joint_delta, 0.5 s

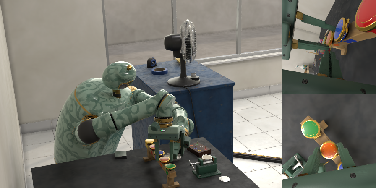R joints 162 57 -110 90 155 -142 -16, 605 -407 90, 4 -21 -98, -99 -17 0, 40. L joints 118 -21 -78 49 -66 26 -132, 629 -360 82, 11 -98 -16, -10 15 -98, 2. Torso joints 15. Camera 1091 -1823 832, -35 88 -31, 93 35 -6

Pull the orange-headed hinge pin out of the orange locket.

R499498500499501500500516 L528548479559486501523499
